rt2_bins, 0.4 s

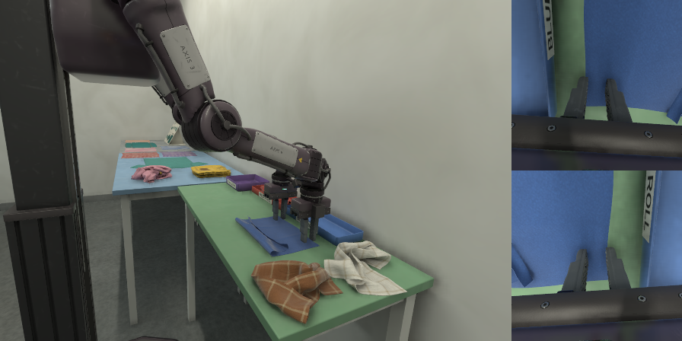R 528 -143 13, 0 0 -100, 100 -1 0, 21. L 533 33 13, 0 0 -100, -100 0 0, 21. Base. Camera 58 -721 365, 43 88 -21, 90 -44 3

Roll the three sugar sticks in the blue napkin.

0 127 128 128 128 128 128 217 127 128 128 128 128 128 216 128 128 128
